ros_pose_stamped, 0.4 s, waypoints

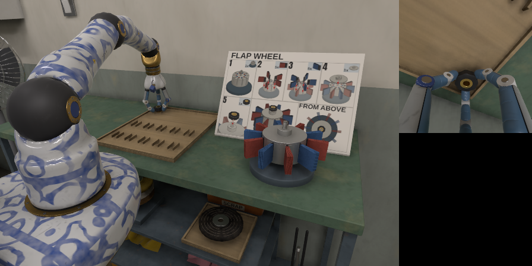R 677 218 29, 7 1 -100, 1 100 1, 37, tips 0 -24 146, 24 14 146, -23 14 146. Base. Camera -208 -443 411, 80 42 -43, 45 -89 -5
pose: {position: {x: 0.6770, y: 0.2184, z: 0.0289}, orientation: {x: 0.003, y: 0.999, z: 0.005, w: 0.035}}
gripper: {position: 0.0367}
thumb: {thumb_x: 0.0000, thumb_y: -0.0244, thumb_z: 0.1463}
index: {index_x: 0.0238, index_y: 0.0139, index_z: 0.1462}
middle: {middle_x: -0.0234, middle_y: 0.0137, middle_z: 0.1460}
base: {forward: 0.0000, left: 0.0000, turn_left: 0.000}

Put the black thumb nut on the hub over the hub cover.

pose: {position: {x: 0.6639, y: 0.1880, z: 0.0865}, orientation: {x: -0.010, y: 0.999, z: 0.006, w: 0.035}}
gripper: {position: 0.0222}
thumb: {thumb_x: 0.0000, thumb_y: -0.0160, thumb_z: 0.1434}
index: {index_x: 0.0133, index_y: 0.0070, index_z: 0.1421}
middle: {middle_x: -0.0151, middle_y: 0.0085, middle_z: 0.1428}
base: {forward: 0.0001, left: 0.0000, turn_left: 0.000}
